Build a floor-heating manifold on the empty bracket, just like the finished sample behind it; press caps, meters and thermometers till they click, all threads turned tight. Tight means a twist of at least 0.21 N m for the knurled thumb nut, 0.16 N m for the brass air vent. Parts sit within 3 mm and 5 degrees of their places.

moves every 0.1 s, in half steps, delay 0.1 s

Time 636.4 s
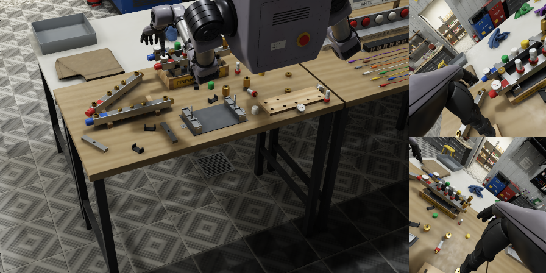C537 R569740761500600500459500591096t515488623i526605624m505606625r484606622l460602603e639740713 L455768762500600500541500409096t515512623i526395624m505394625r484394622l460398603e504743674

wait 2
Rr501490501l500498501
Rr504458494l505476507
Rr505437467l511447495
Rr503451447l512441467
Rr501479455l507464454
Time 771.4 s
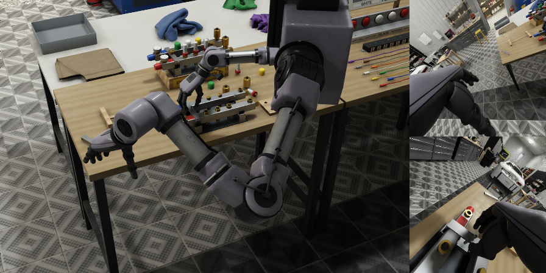C537 R490803707499600499411499454031t515523624i523570625m505569625r488541561l473539555e589740704 L450714510500600500576500434096t515512623i526395624m505394625r484394622l460398603e534705469

R500462500r500499504l500499503
R500478500l500499502
R500492500
Rl500500501
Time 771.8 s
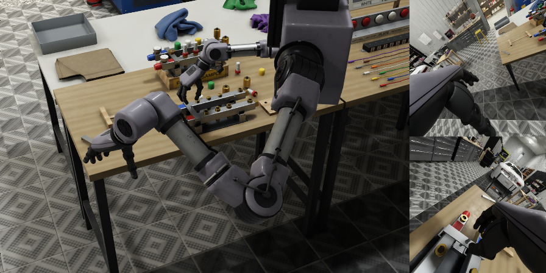C537 R490797706499600499411499454031t515523624i523570625m505570625r489540566l473538559e591736709 L450714510500600500576500434096t515512623i526395624m505394625r484394622l460398603e534705469

R500500500
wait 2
B507500505
B520499514
B535498525
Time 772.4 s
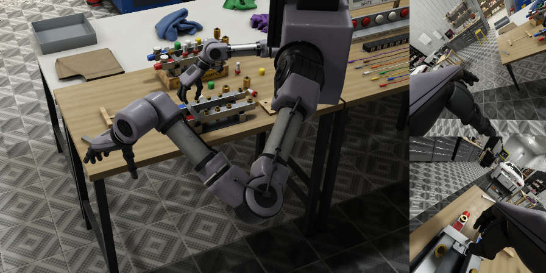C537 R490797706499600499411499454031t515523624i523570625m505570625r489540566l473538559e589736710 L450714509500600500576500435096t515512623i526395624m505394625r484394622l460398603e534705469

B548498534
B556498539
B561498543
R497498500 B562498544
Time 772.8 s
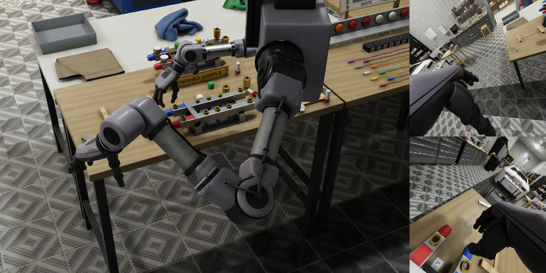C537 R461797700499600499416499446031t515523624i523570625m505570625r489540566l473538559e561736712 L440714500500600500581500442096t515512623i526395624m505394625r484394622l460398603e528705467

B561498544
B554498539
B546498533
B533498523
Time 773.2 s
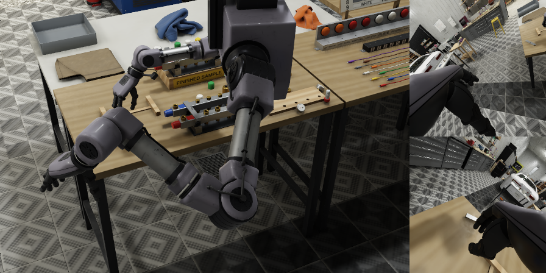C537 R423796687499600499423499436031t515523624i523570625m505570625r489540566l473538559e521736712 L428714486500600500588500453096t515512623i526395624m505394625r484394622l460398603e519705465

B520499514
hold
hold
hold
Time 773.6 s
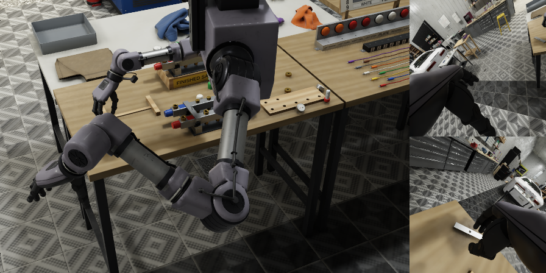C537 R409796681499600499427499432031t515524624i523570625m505570625r489540566l473538559e506736710 L424714481500600500590500457096t515512623i526395624m505394625r484394622l460398603e516705463

hold
hold
hold
R496506499500498500500t500499500i500501500m500502500
